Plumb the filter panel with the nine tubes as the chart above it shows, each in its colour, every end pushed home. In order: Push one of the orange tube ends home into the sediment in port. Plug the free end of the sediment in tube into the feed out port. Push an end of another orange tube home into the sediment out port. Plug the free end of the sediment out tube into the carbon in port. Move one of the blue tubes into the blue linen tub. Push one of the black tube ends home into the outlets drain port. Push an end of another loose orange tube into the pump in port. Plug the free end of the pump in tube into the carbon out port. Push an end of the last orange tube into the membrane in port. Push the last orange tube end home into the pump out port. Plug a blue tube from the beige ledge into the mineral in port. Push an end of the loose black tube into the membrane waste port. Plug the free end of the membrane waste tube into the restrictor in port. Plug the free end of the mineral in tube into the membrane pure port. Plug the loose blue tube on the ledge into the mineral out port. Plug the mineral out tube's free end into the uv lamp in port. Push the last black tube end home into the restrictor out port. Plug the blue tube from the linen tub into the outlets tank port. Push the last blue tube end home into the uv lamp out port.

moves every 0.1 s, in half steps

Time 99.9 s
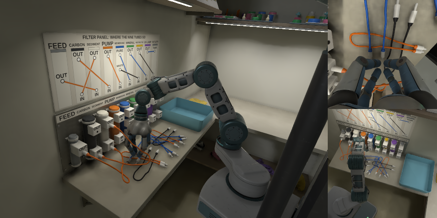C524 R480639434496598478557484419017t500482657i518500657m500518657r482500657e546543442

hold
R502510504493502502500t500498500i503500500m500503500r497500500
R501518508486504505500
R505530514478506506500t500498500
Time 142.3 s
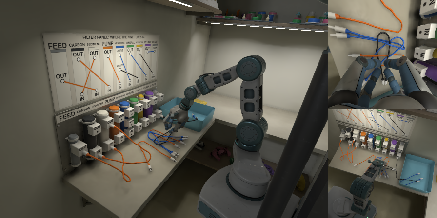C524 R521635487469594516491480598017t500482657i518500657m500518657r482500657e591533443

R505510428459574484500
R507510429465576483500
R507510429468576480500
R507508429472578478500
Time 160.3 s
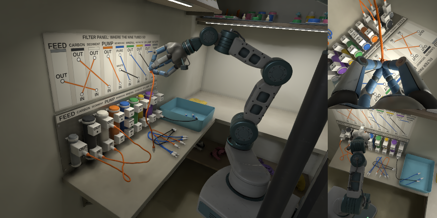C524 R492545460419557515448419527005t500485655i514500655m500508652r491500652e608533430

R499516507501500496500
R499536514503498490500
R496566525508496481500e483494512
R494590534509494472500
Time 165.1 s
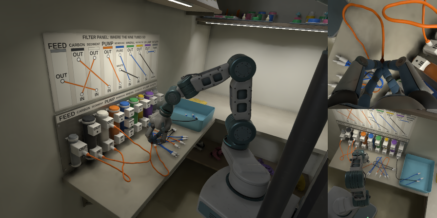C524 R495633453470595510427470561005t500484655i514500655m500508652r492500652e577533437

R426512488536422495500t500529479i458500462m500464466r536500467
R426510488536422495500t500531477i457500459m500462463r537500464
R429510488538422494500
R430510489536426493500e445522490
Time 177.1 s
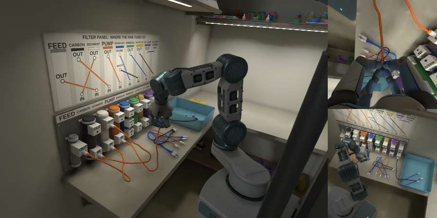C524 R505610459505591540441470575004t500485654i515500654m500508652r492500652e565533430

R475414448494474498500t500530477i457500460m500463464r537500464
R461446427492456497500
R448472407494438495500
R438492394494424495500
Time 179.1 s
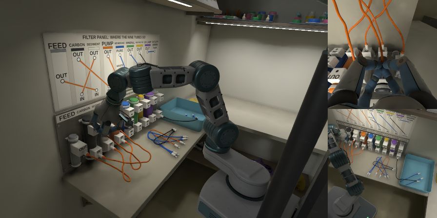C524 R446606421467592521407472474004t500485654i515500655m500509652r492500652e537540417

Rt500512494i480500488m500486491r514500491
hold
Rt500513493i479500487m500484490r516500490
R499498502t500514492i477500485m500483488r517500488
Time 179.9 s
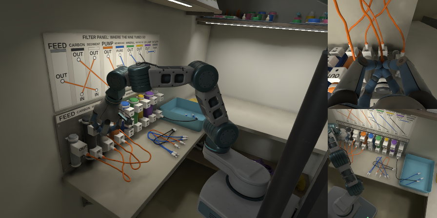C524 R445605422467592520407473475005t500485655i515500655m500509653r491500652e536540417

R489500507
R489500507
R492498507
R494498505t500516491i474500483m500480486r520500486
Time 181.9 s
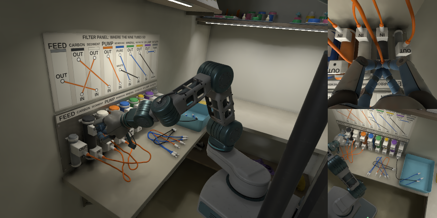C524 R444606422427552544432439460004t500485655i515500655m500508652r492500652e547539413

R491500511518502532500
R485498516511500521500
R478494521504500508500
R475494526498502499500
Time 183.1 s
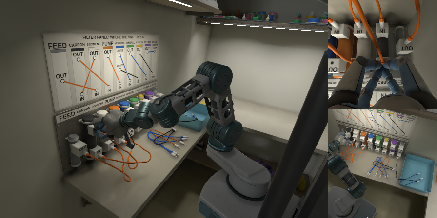C524 R442605423426551544433438459003t500485654i516500655m500508652r492500652e546539413

R494500508500502500500
R498500503500500500500
R503500500t500530478i455500459m500464465r536500465
R504498498500500500500t500522486i464500472m500473478r527500478
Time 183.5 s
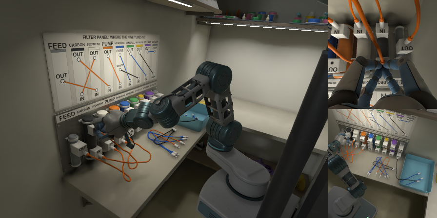C524 R442605423426551544433438459003t500486654i516500655m500508652r492500652e546539413

R507496498t500506497i485500492m500494496r506500496
R513488493t500494503i503500501m500512505r488500505
R522480492497500500500t500492503i506500502m500513505r486500505
R536478493490506500500t500491503i509500503
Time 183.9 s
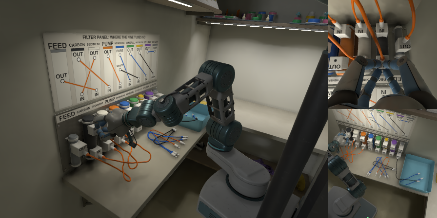C524 R446602422426551544433437460019t500480657i518500656m500518656r482500656e548538413

R548480497479512501500t500497501i504500502m500504502r496500502
R570484504461524505500t500510496i487500494m500487494r513500494
R593490514445536505500t500504500i497500500m500498500r503500500
R605494521435546505500t500511494i482500491m500483491r517500491
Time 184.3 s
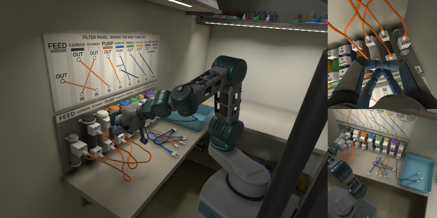C524 R462599423432562540431428496011t500484656i514500655m500514655r486500654e561534420

R611498523431552504500t500497501i504500502m500505502r495500502
R609498526430558502500t500509495i485500492m500486492r514500492
R602498531433562498500t500511494i482500489m500481489r518500489
R583500539436564498500t500520488i471500478m500470478r529500479
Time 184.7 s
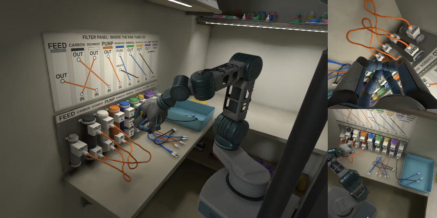C524 R484599429446578531445439557002t500489653i509500653m500510653r491500652e579531432

R566500549440566496500t500492504i509500504m500509504r490500505
R552498561444570494500t500493504i505500503m500505503r494500504
R542498566446572491500t500494503i505500503r494500503
R538498568450574489500t500501500i497500499m500497499r502500499
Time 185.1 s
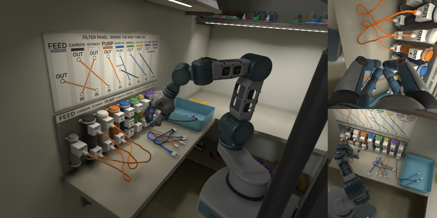C524 R496600441463591520484473595013t500483656i514500655m500515656r485500655e589531435

R537498569454576487500t500498501i505500502m500504502r495500502
R537500567460576486500t500499501m500504502r496500502
R537506567462578483500
R542522563466578481500
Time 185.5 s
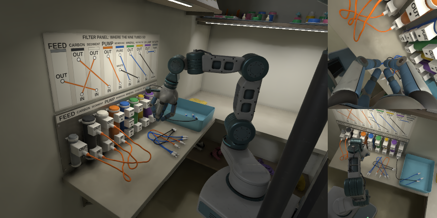C524 R504601455481598507538500593017t500482657i518500657m500518657r482500657e588531435

R547544557473576479500
R553570549477574477500e478510528
R558590545480574477500
R561600545483572476500
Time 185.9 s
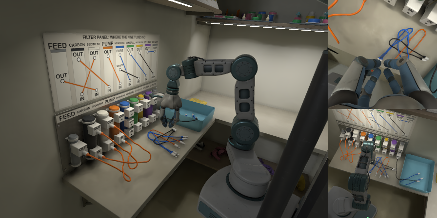C524 R517617465499600496581503559017t500482657i518500657m500518657r482500657e582533441

R559600541485570473500
R558598540489568471500
R555590537494564472500
R542568528499548479500
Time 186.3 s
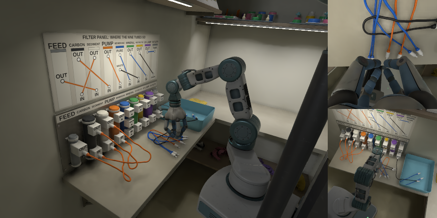C524 R529636473515598485598487514017t500482657i518500657m500518657r482500657e574537449

R525544517501530486500
R512520507501514493500
R505506504
hold
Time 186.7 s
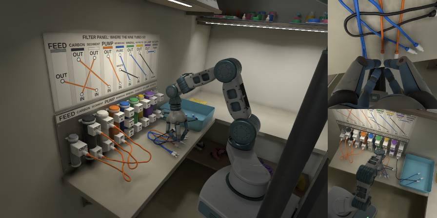C524 R531641475518597483598483505017t500482657i518500657m500518657r482500657e571539452

hold
hold
R499508502495500496500t500497500i502500500m500503500r497500500
R498518503492500491500
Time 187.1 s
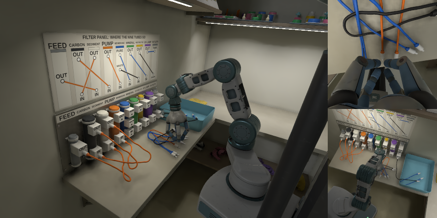C524 R532642475520596481598481505019t500481657i519500657m500519657r481500657e570540453

R495528506488500486500m500502500
R495534506487498485500
R495536506489498489500
R498534503493500492500
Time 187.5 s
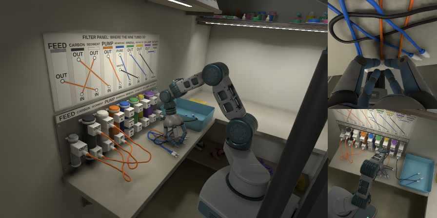C524 R531649476529592473596473508022t500479657i520500657m500520657r479500657e561546459

R499522502
R500512500498500499500
R500506500
hold
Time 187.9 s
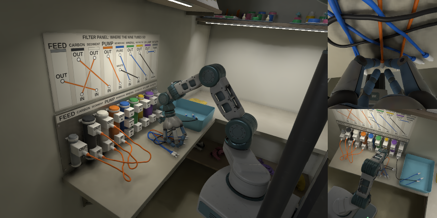C524 R531651476530591472595471508022t500479657i520500657m500520657r479500657e558548461

Ri501500500
hold
Rt500500501i501500501
hold
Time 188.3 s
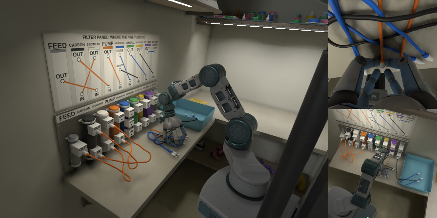C524 R531651476530591472595471508022t500479658i521500657m500520657r479500657e558548461

hold
hold
R500504500
R499506502t500501500m500495500r504500500
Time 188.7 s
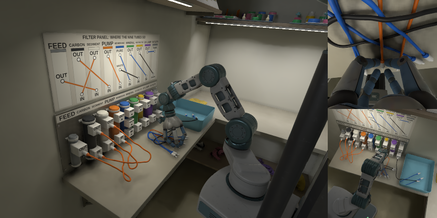C524 R531651476530591472596472508022t500479658i521500658m500520657r479500657e558548461

hold
Rr504500500
Rt500508496i488500495m500491495r509500495
Rt500522488i468500480m500471480r529500481
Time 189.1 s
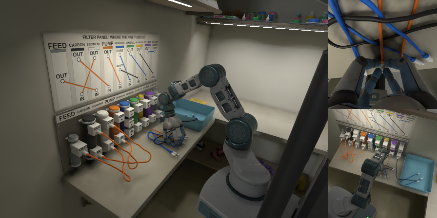C524 R531651476530591472596472508011t500482657i518500657m500512655r487500655e558548461

Rt500533477i454500461m500458462r542500463
Rt500534475i452500456m500461462r539500462
Ri453500456r538500463
Rt500529479i457500462m500464467r536500467
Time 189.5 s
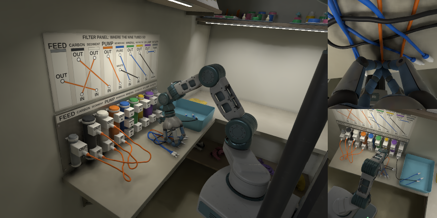C524 R531651476530591472595471508003t500486655i514500655m500507652r491500652e558548461

Rt500530478i457500461m500464466r536500466
Rt500531476i455500458m500463463r538500463
hold
hold
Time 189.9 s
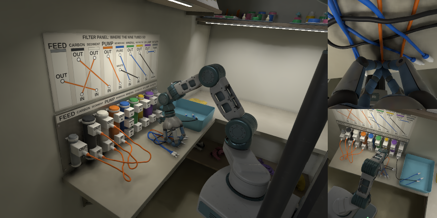C524 R531651476530591472595472508002t500486655i514500655m500507652r491500652e558548461

R500498500
R500490500
R500470500502500501500t500530479i457500462m500465467r536500467
R500450500502500504500t500525483i462500470m500470475r531500475
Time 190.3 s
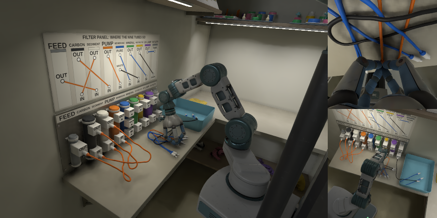C524 R530647476529592473596472508003t500486655i514500655m500507652r491500652e559547460

R500436500507500511500t500520487i468500477m500476481r524500481e544472476
R498430503511500516500t500515491i475500484m500483488r518500488e559468470
R498428503513498523500t500514492i478500486m500485490r515500490
R496430505513498525500
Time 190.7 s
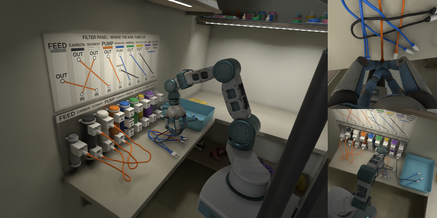C524 R530633477516597481599485507004t500485655i515500655m500508652r491500653e571540454

R496430505515498527500t500516491i475500484m500482488r518500488
R496430505516498528500t500519488i470500479m500477483r523500483
R496430505518498526500t500523485i466500474m500472478r528500478
R496432505516498525500t500526483i462500469m500469474r532500474
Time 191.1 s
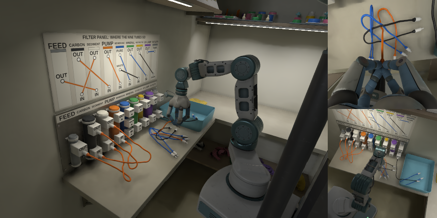C524 R528618479497600494600503508003t500485655i515500655m500508652r491500652e586534445

R495432504516498525500t500529479i458500463m500465468r535500468
R496432505516498528500t500531476i455500457m500462463r538500463
R496430505516498528500
R496432505518498526500
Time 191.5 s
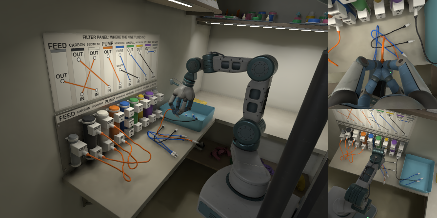C524 R527603480477597506597522511002t500486655i514500655m500507652r491500652e599531436

R494432505518498526500
R495432504518498526500
R496432505518498526500
R496434505518498526500
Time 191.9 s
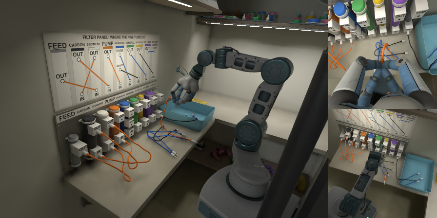C524 R525589481459590517591538516003t500486655i514500655m500507652r491500652e609531429

R494432505518498526500
R494432505519494525500
R489432501525482520500
R484430498533468513500
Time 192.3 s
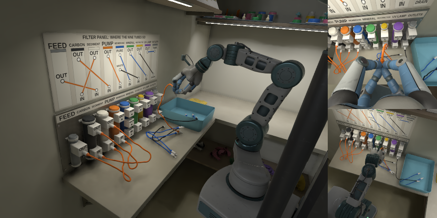C524 R523574482444578527582548532003t500486655i514500655m500507652r491500652e617533423

R478428496543452503500e511500499
R475430493549442495500
R473430492555440492500
R471428492558440494500
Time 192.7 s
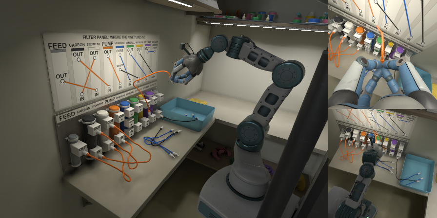C524 R517558480434570529560525576002t500486655i514500655m500507652r491500652e617533424

R469428491559440493500
R471430492562442492500
R471432492562448492500
R473436492556452493500
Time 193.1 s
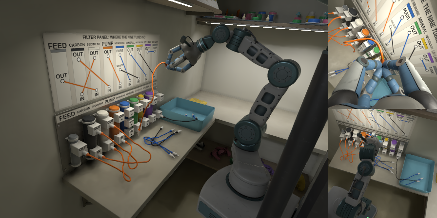C524 R511543479426561529524483596002t500486655i514500655m500507652r491500652e614533425

R482450494544464496500
R490470497530478498500
R494484498516490499500
hold
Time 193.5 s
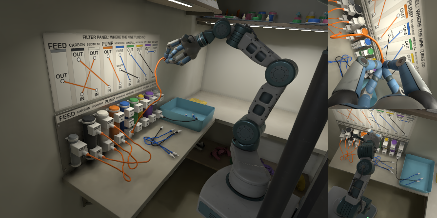C524 R508537478423557530509464593002t500486655i514500655m500507652r491500652e612532426

hold
hold
hold
hold
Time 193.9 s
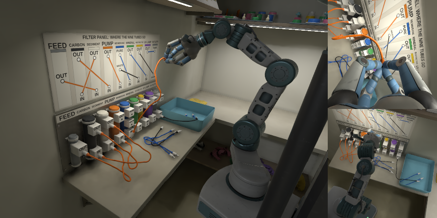C524 R508537478423557530510465593002t500486655i514500655m500507652r491500652e612532426

hold
hold
hold
hold
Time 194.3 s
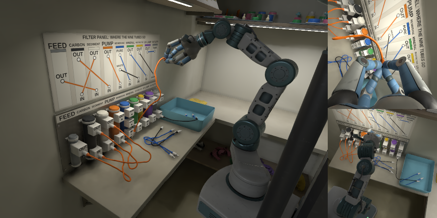C524 R509537478423557530510465593002t500486655i514500655m500507652r491500652e612532426

hold
hold
hold
hold
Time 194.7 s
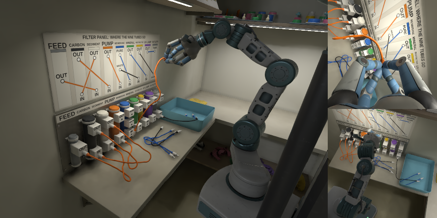C524 R509537478423557530510465593002t500486655i514500655m500507652r491500652e612532426

hold
hold
hold
hold
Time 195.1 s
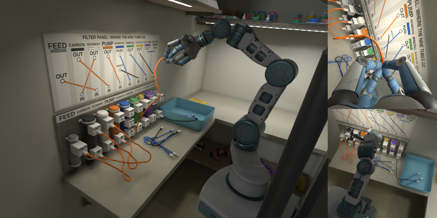C524 R509537478423557530510465593002t500486655i514500655m500507652r491500652e612532426

hold
hold
hold
hold
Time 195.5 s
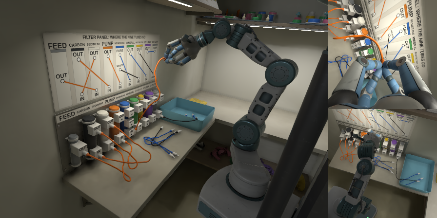C524 R509537478423557530510465593002t500486655i514500655m500507652r491500652e612532426

hold
hold
hold
hold
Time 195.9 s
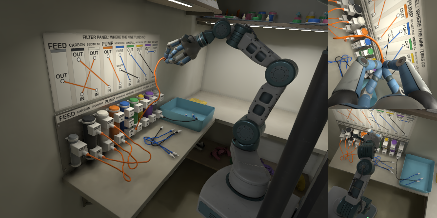C524 R509537478423557530510465593002t500486655i514500655m500507652r491500652e612532426

hold
hold
hold
hold
